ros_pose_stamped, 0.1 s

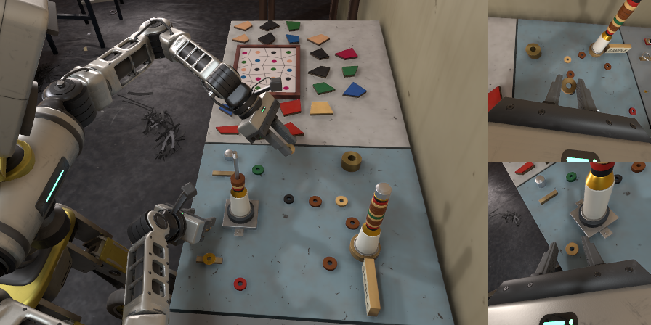R 328 113 50, 26 66 -71, 93 -37 0, 46. L 522 250 164, 68 -18 -71, -25 -97 0, 28. Base. Camera 535 -427 848, -12 66 -74, 99 11 -5
right_pose: {position: {x: 0.3279, y: 0.1130, z: 0.0501}, orientation: {x: -0.763, y: -0.520, z: -0.317, w: 0.215}}
right_gripper: {position: 0.0462}
left_pose: {position: {x: 0.5222, y: 0.2502, z: 0.1641}, orientation: {x: 0.917, y: -0.116, z: 0.379, w: 0.049}}
left_gripper: {position: 0.0276}
base: {forward: 0.0000, left: 0.0000, turn_left: 0.000}

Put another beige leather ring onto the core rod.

right_pose: {position: {x: 0.3279, y: 0.1130, z: 0.0499}, orientation: {x: -0.763, y: -0.520, z: -0.317, w: 0.215}}
left_pose: {position: {x: 0.5016, y: 0.2433, z: 0.1776}, orientation: {x: 0.904, y: -0.192, z: 0.373, w: 0.080}}
left_gripper: {position: 0.0179}
base: {forward: -0.0001, left: 0.0000, turn_left: 0.000}
